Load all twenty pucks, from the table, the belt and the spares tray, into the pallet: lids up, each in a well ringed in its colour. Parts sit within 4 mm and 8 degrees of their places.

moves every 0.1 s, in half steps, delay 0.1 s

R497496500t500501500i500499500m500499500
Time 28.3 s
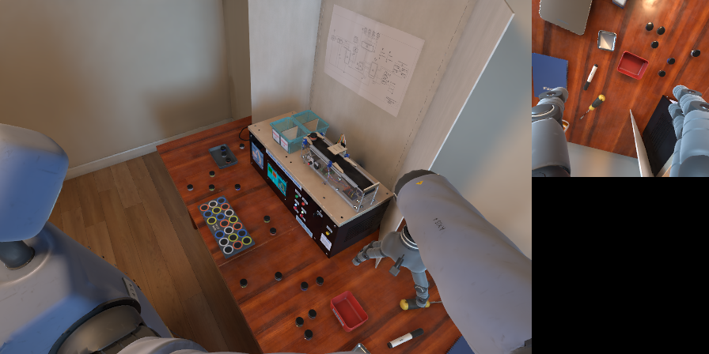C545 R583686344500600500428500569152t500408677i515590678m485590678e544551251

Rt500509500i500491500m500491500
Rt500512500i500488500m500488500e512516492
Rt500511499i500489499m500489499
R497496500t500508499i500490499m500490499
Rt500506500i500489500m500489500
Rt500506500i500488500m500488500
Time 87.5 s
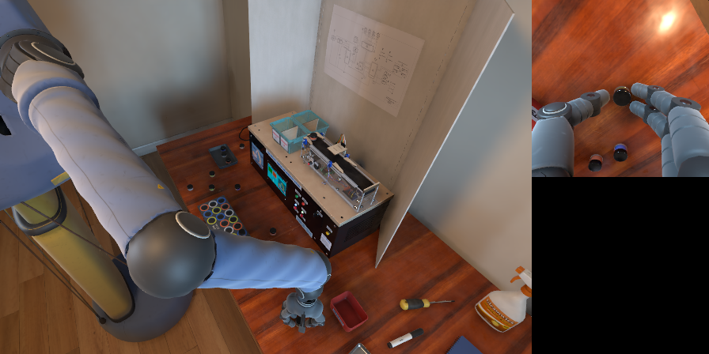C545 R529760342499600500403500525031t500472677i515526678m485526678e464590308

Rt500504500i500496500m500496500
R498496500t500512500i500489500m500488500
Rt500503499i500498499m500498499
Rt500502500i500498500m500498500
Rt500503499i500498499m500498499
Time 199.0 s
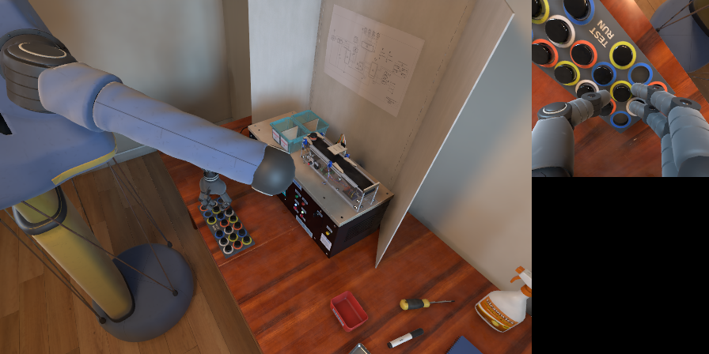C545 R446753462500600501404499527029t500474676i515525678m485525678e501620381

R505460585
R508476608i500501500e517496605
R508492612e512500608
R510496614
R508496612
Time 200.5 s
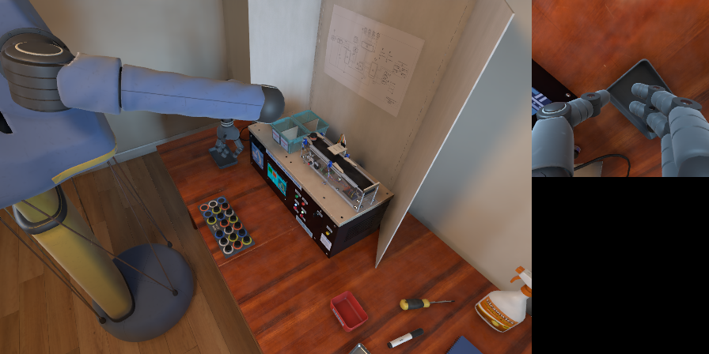C545 R455747546500600499404500527030t500473676i515526678m485525678e499620454

R550496601
R561498590
R572498582
R582496569
R592496556
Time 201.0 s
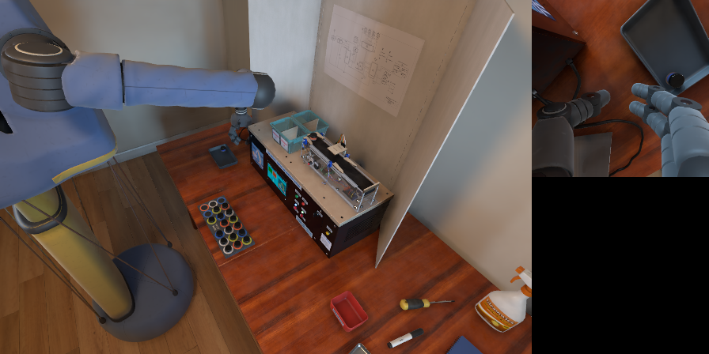C545 R471747570499600499403499526030t500473676i515526678m485525678e492618472

R599500545e481492540
R598504535e481492540
R584512525
R551524514
R524526505501500496500
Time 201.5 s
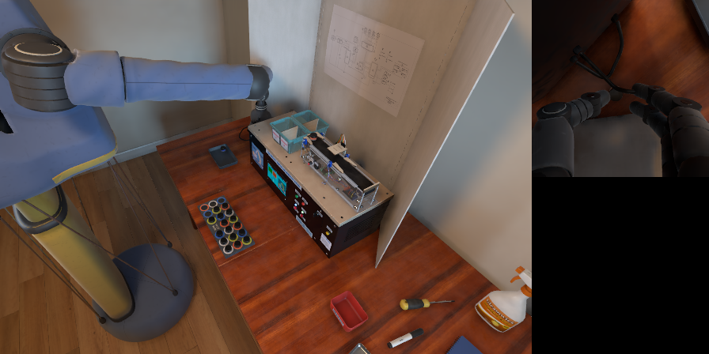C545 R495750581498600500403498526030t500473676i515526678m485525678e487616482

R504514501
hold
hold
hold
R498498500
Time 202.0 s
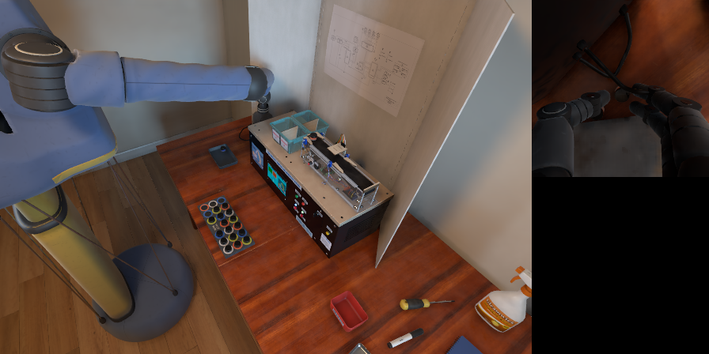C545 R497753581500600500403500526030t500473676i515526678m485525678e485618484

hold
R498498500
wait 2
R498498500502514502500
R498498502503528504500
R499500504503536506500
R498500504503536506500
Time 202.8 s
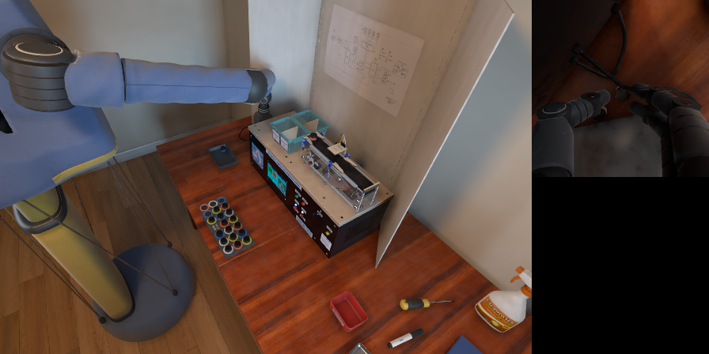C545 R497753581498600502408497538030t500473676i515526678m485525678e486620482

R498498504503536506500
R499498504503532504500
R498498502502520502500
hold
R498496502
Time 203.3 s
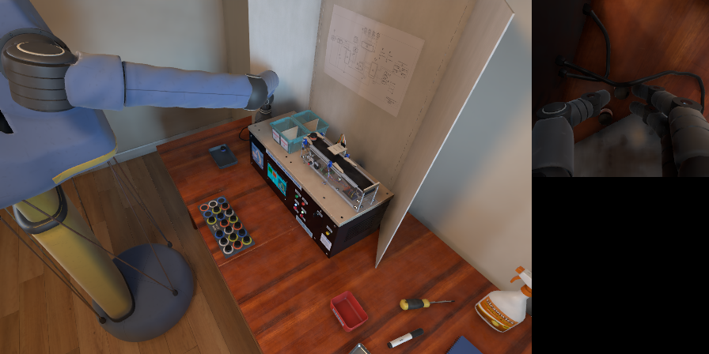C545 R497753582494600504421493560030t500473676i515526678m485525678e486624479

hold
R498500500
R498510502
R498522504
R496528503
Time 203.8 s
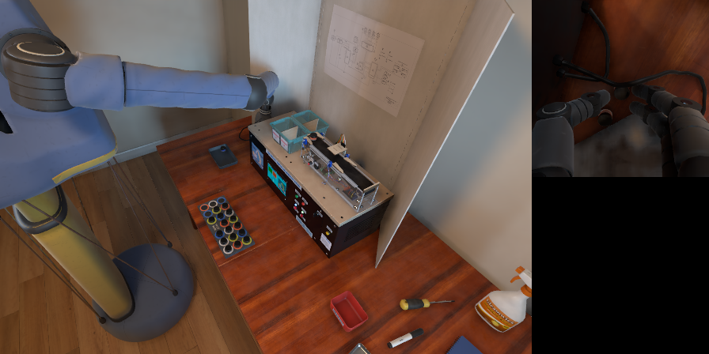C545 R497755583494600504421493560030t500473676i515526678m485525678e485625480

R496526501
R496516499
hold
hold
hold
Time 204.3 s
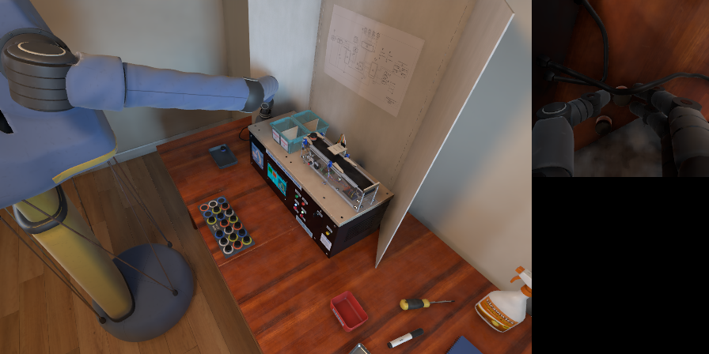C545 R497760583494600504421493560030t500473676i515526678m485525678e483628482

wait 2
Rt500507500i500492500m500492500
Rt500511500i500489500m500489500
Rt500501500i500499500m500499500
Rt500502499i500499499m500498499
Rt500505498i500497498m500496498
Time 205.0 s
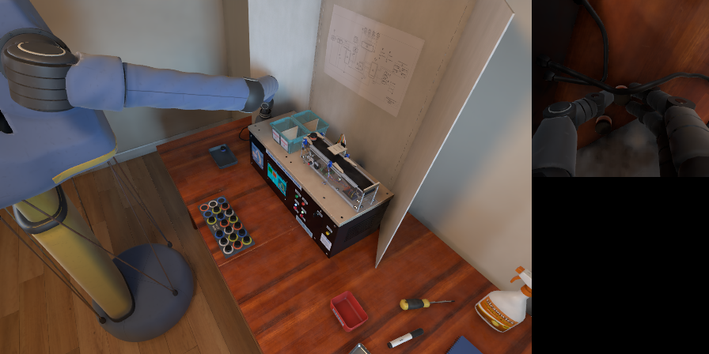C545 R497760583495600504421493560020t500478677i515520678m485520679e483628482

Rt500506498
R498488500t500506498i500495499m500495499
R498470500
R498452500i500495499
R496440499t500506498m500495498
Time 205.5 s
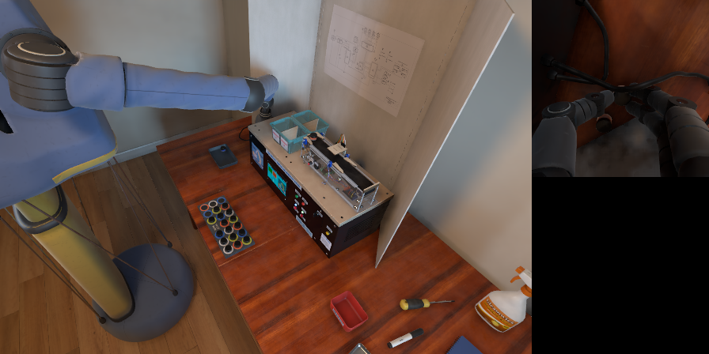C545 R497758583495600505421493560018t500479676i515520678m485519678e484627481

R496436499e514464500
R496432499i500495498
R487434494
R474438485
R451460472
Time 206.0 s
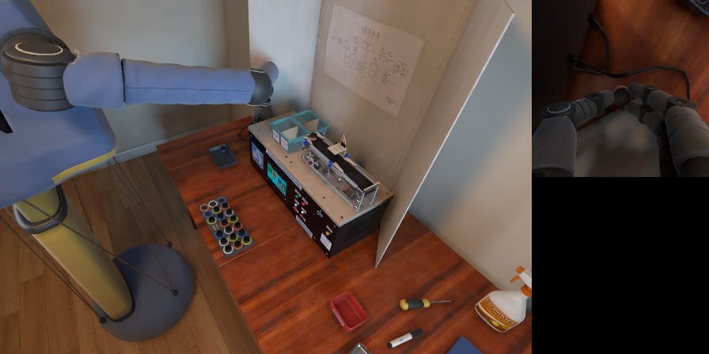C545 R496742582495600505421493560018t500479676i515520677m485519677e489617477

R427494458500496502500
R412526449498494502500
R406538448498492500500
R404536448498490500500e504528468
R402526443498490500500e504526468
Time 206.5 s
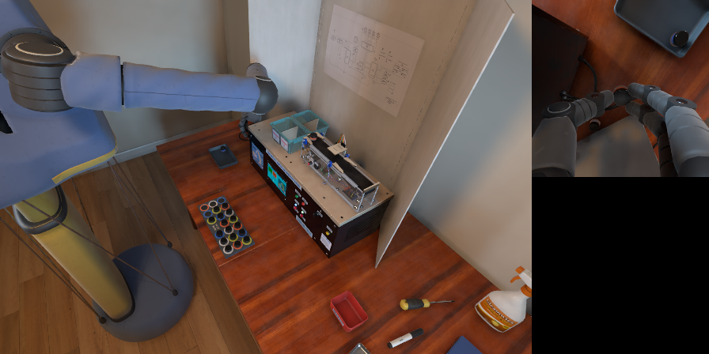C545 R478741571495600504418494557018t500479676i515520677m485519677e494620466

R410510432498492502500e509518461
R421494422500492502500e516508450
R439488408500490500500
R457494396498490500500
R470500389498492502500
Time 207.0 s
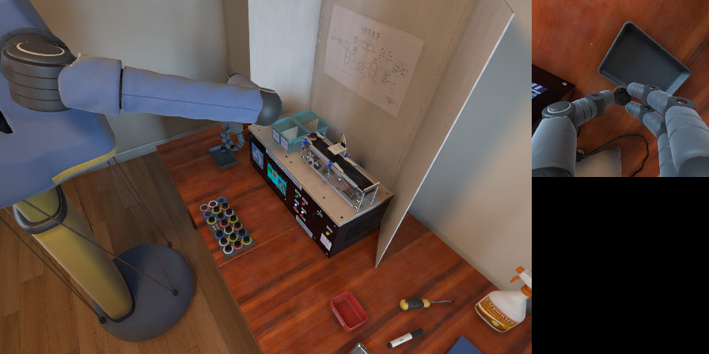C545 R457744552496600504414494550018t500479676i515520677m485519677e497624453

R476502388498492502500
R476502388498490500500
R476502388498490500500e515496415
R476504386498492500500e513494411
R476502388498492500500e509498410
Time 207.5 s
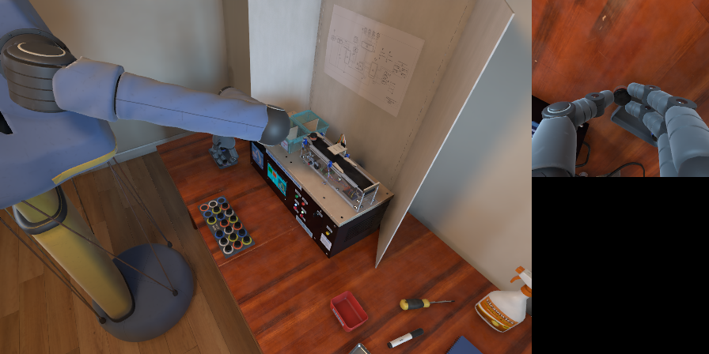C545 R450745523496600503410495543018t500479676i515520677m485519677e502624431

R474504388498490502500e506500406
R476502390498490500500e504498408
R476502388498492500500e500496403
R476504388498492500500e496496401
R476502388498492500500e493496396
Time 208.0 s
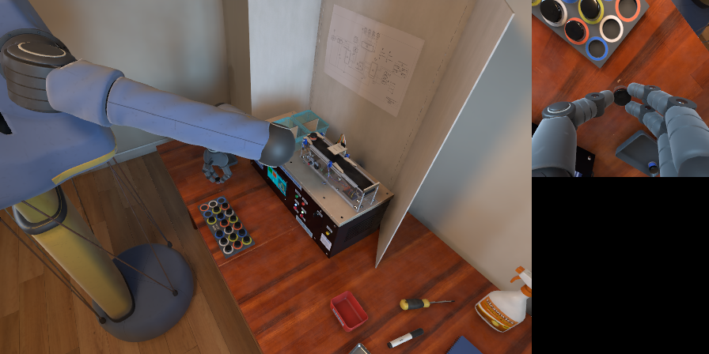C545 R444746493496600502407496536018t500479676i515520677m485519677e504624407

R474504388498492500500e491492396
R474506388498492500500
R477510392500490500500
R481518413500492500500
R486528448
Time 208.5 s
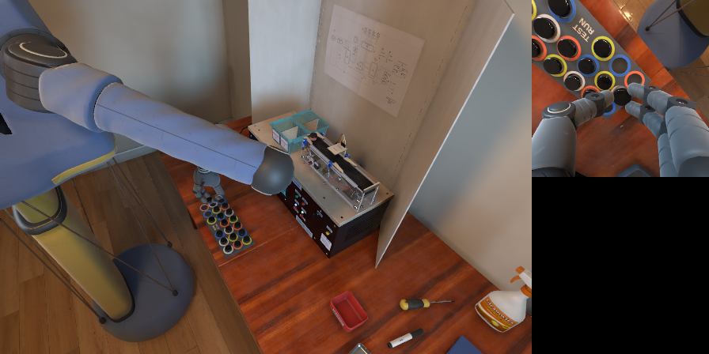C545 R438748463496600501404496528018t500479676i515520677m485519677e500622380

R493526477
hold
hold
hold
R496498499
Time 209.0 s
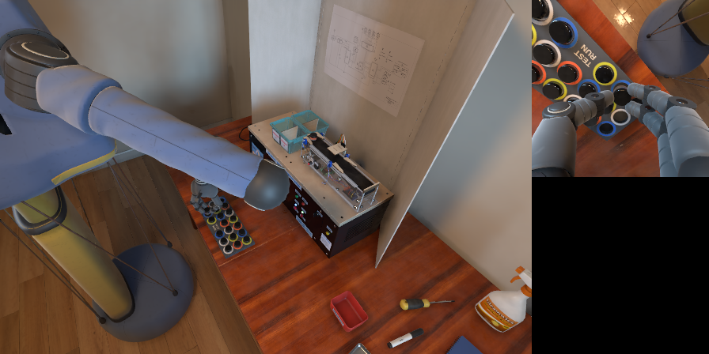C545 R437752456496600501404496527018t500479676i515520677m485519677e498624373

hold
hold
hold
R498498502
R498502504
R498506504
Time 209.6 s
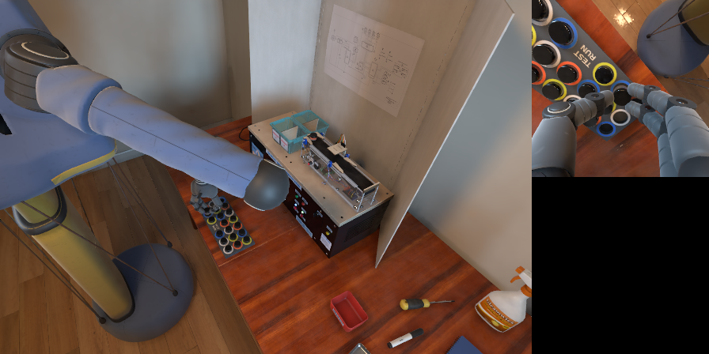C545 R437753456496600501404496527018t500479676i515520677m485519677e498624373

R498508504
R498508502
R496510499
R496510499
R498508500
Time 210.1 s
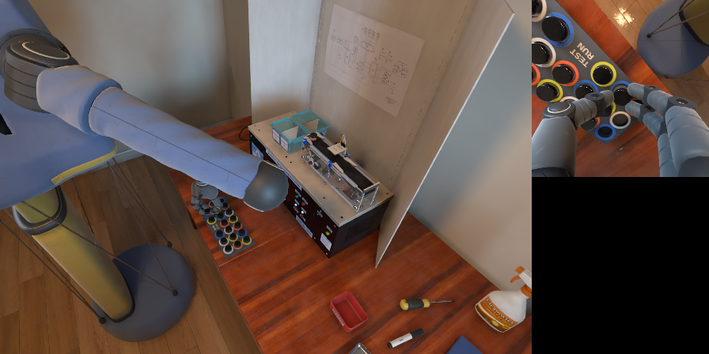C545 R437756457496600501404496527018t500479676i515520677m485519677e497626373

R498508500e500498500
R498508500e500498500
hold
R498496502
hold
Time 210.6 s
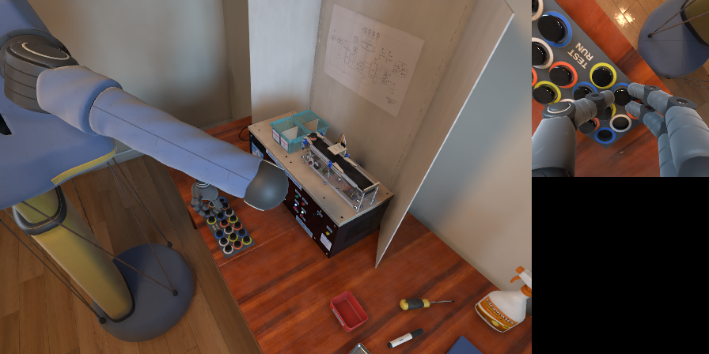C545 R437757456497600501404497527018t500480675i515520677m485519678e498626374

hold
hold
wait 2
Rt500503499i500497499m500498499
Rt500501500i500499500m500499500
Rt500498500i500502500m500502500
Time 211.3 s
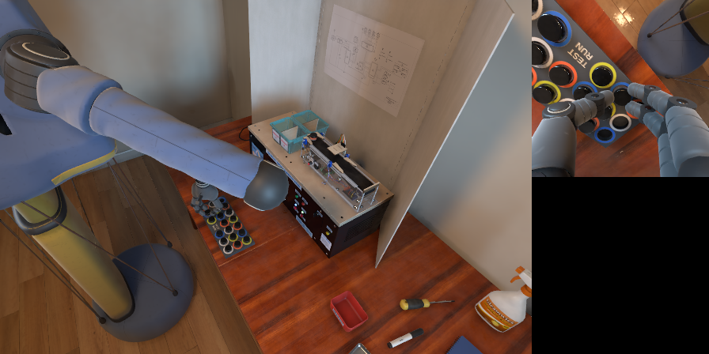C545 R437757457496600501404496527019t500479676i515520677m485519677e498626374

Rt500497500i500503500m500503500
Rt500496500i500504500m500504500
hold
Ri500501500
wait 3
R498488502
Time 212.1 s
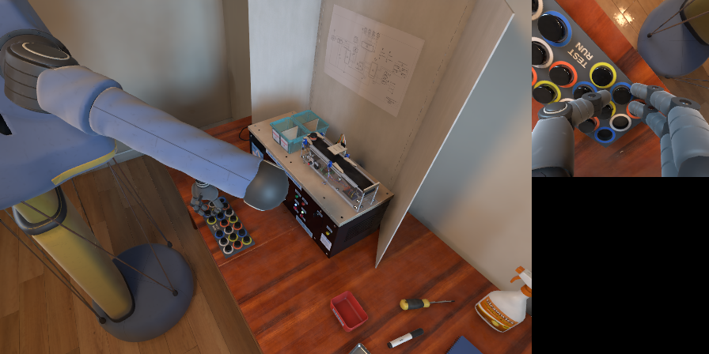C545 R437757457496600501404496527027t500475676i515524678m485524678e498626374

R498470504
R497456522i500501500m500501500
R497450552502500502500t500499500m500502500
R501458585503500506500
R501476603503498506500
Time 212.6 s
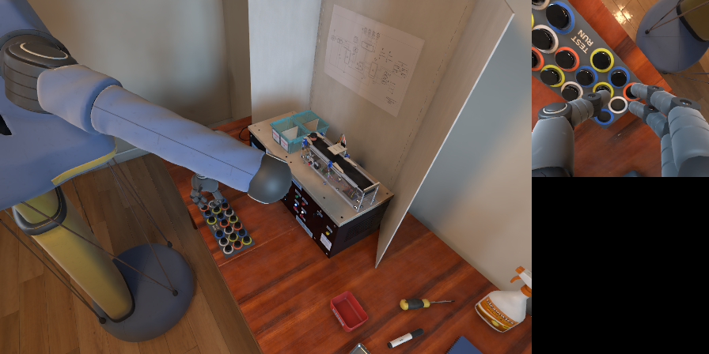C545 R437748464495600503404494527029t500474676i515525678m485525678e500623378

R502490609503498506500t500499500i500501500
R502492611505500507500e510506580
R502494609505500507500e509502576
R502494611505498507500
R500494609505498507500
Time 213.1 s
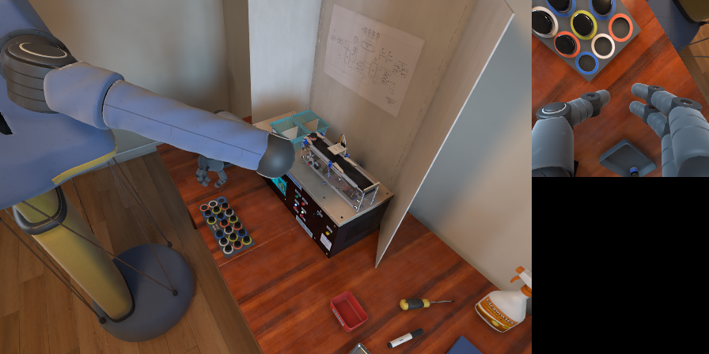C545 R438746493489599506404487526031t500473676i515526678m485526678e503625400

R500494609505500507500
R502494609507500507500
R502494611507500505500e495506570
R502494609505500505500e495504572
R502492611505500507500e491506573
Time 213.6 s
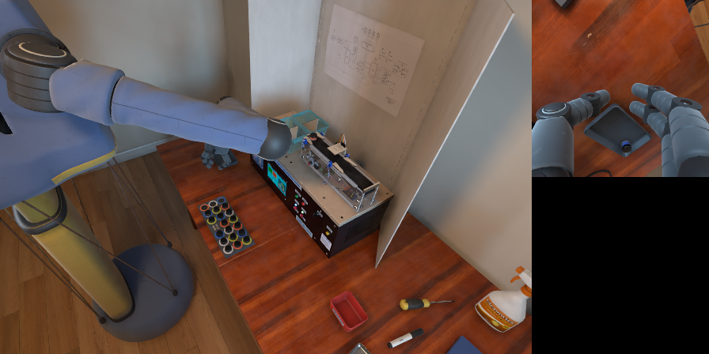C545 R439745522482598510405480524031t500473676i515526678m485526678e502627420

R502494609507498507500e487508567
R502494609507498505500e485508569
R503494607507500505500e483508570
R502494609505500505500
R503496607505500505500
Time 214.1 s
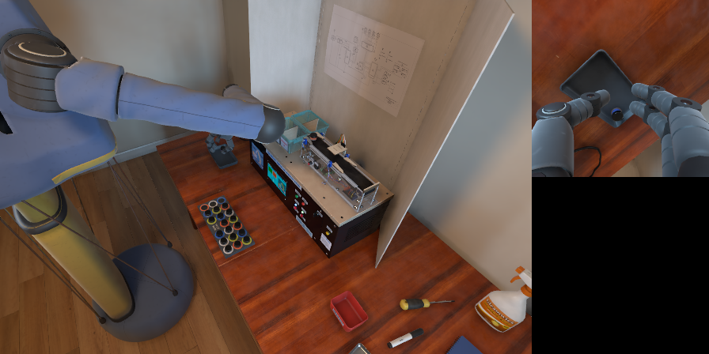C545 R440745551476596514406473522031t500473676i515526678m485526678e499629441

R501498607505500507500
R501506587505500505500
R499516556
R499516526
R499506508
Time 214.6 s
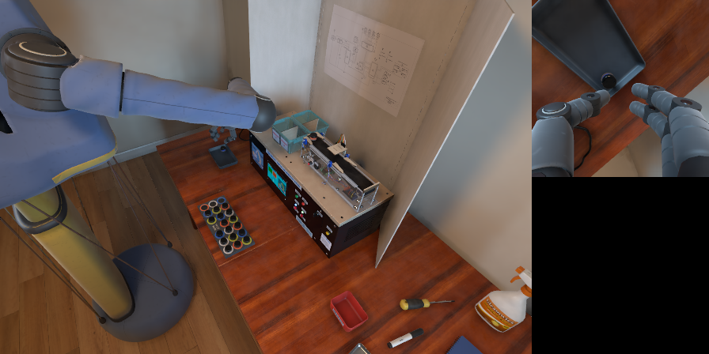C545 R441747573472594517407469521031t500473676i515526678m485526678e493631458

hold
hold
hold
R492502497t500507500i500492500m500492500
R491508495t500511500i500489500m500489500
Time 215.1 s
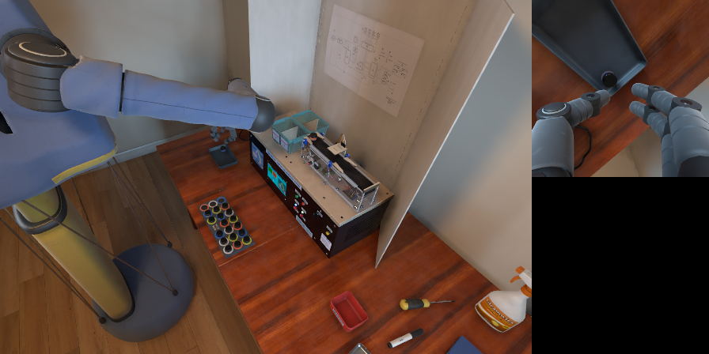C545 R441747573472595518407469521030t500473676i515526678m485526678e492632459

R489510493t500511500i500489500m500489500
R489510493t500501500i500499500m500498500
R489512495t500504499i500496499m500496499
R493514495t500500501i500499500m500499500
R494516497t500504499i500497499m500497499
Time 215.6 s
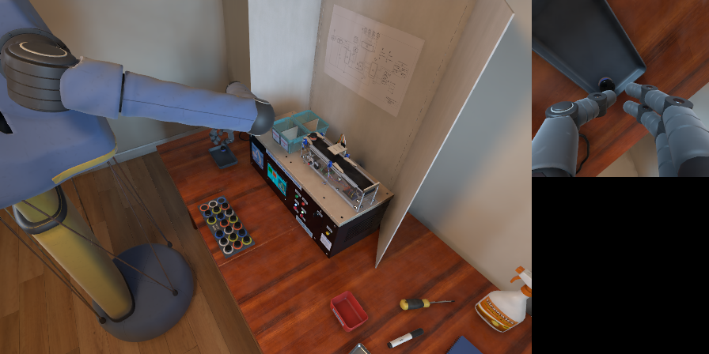C545 R438751572472594518407469521010t500483676i515516678m485515678e492634458

R496516498t500505498i500496499m500496499e498504504
R496514499t500501500i500501500m500500501
R498510500t500501500i500499500m500499500
Rt500498502i500501501m500501501
R498502500t500499500i500499500m500499499
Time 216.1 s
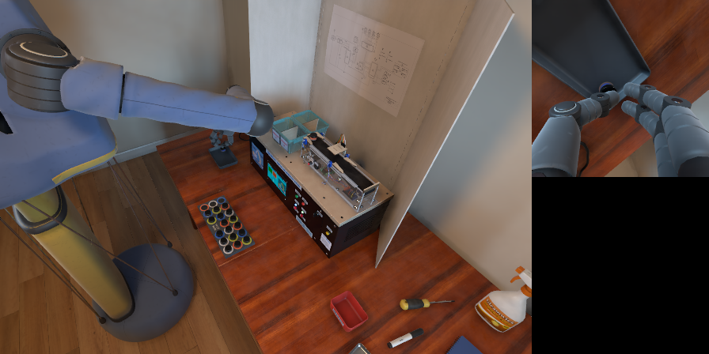C545 R438755571472595518407469521003t500488675i515514677m485513678e491636458

Rt500502500i500497500m500496499
Rt500497502i500500501m500500501
Rt500495503m500501501
Rt500493503
R496500499t500493503m500501500
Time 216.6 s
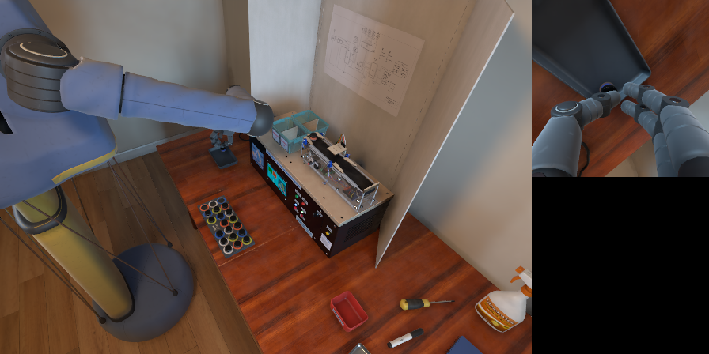C545 R438755571473595518407469521002t500489675i515513678m485512678e491636458

R497500494t500493503m500501500
R496500485t500493503
R495500475t500493503
R494500467t500493503
R494502471
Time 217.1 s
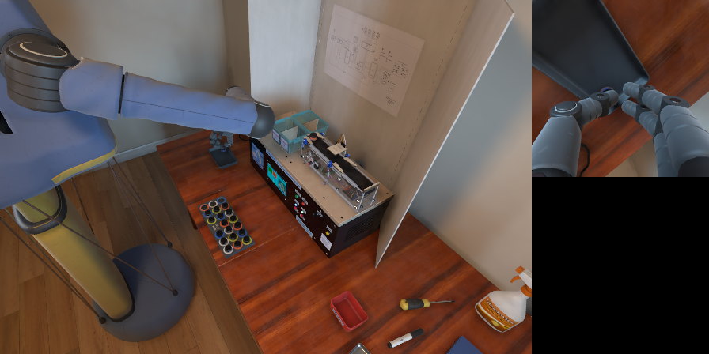C545 R438754568473595518407469521006t500485677i515513678m485513678e492636456

R493500479
R495500489t500496501
hold
Rt500502499
Rt500504498
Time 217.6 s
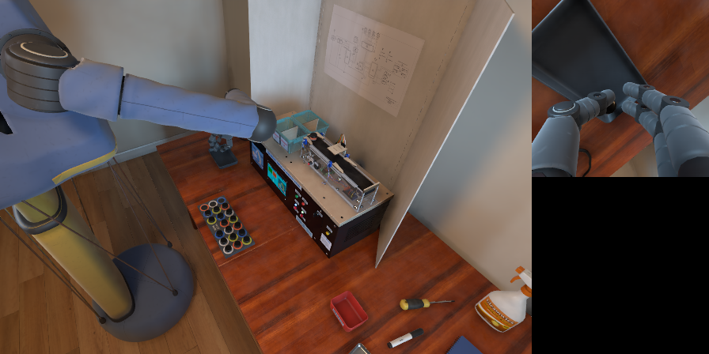C545 R437755564473595518407469521011t500480679i515513678m485513678e493636452

Rt500504498
hold
hold
R498484500t500501500
R498468500
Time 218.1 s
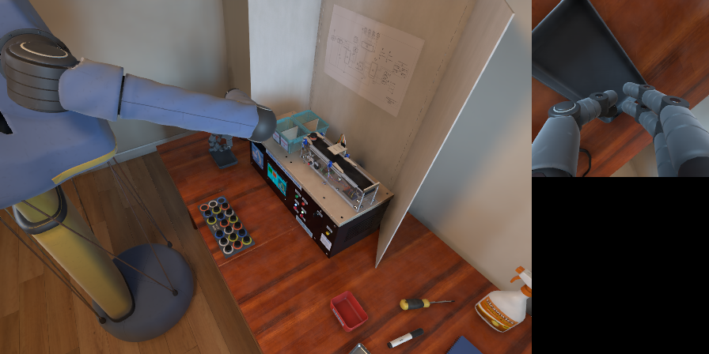C545 R437754564472595518407469521007t500484677i515513678m485513678e493636452

R498470502
hold
hold
R498498500
hold
R499498506500500502500
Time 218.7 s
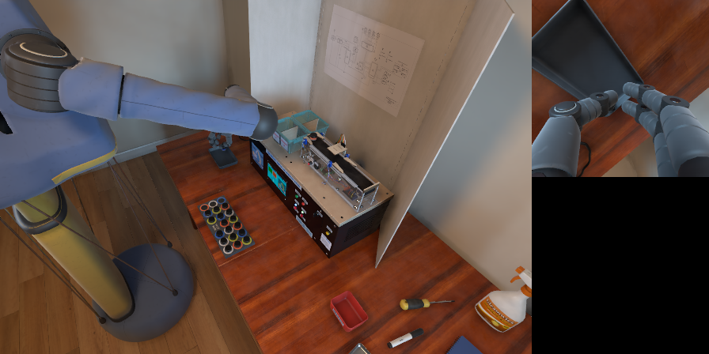C545 R437750564472595518407469521006t500485677i515513678m485513678e494634451

R502498516501500504500
R506498533501498506500
R510498548503498510500
R511500556504498513500
R511504554504500513500
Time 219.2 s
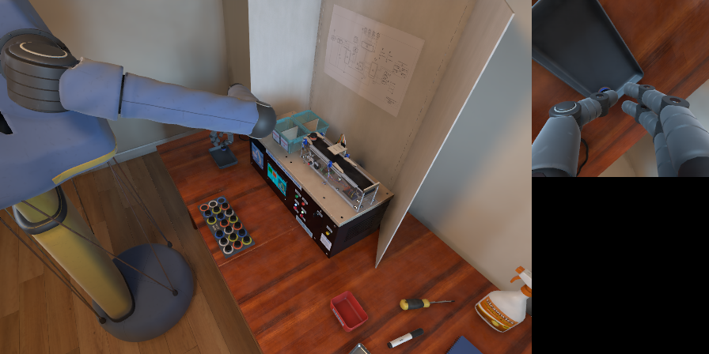C545 R439750570467593518409464520006t500485677i515513678m485513678e492635455

R507508539503500510500
R503514521501500506500
R499514506502500502500
R498510500
R497506494
